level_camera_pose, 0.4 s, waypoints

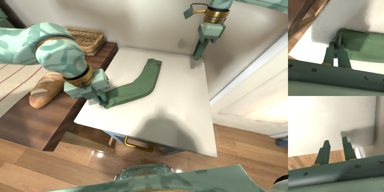R 227 264 382, -2 100 -9, 23 9 97, 30. L -160 328 197, 8 100 3, 94 -8 33, 10. Base. Head -6 57. Camera 1164, 0 84 54, 100 0 0
R557566345498600491523509597030 L460582299508600503594492533010 B500500500 E500500

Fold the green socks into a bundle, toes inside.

R557566346 L460582299507600503594492534005
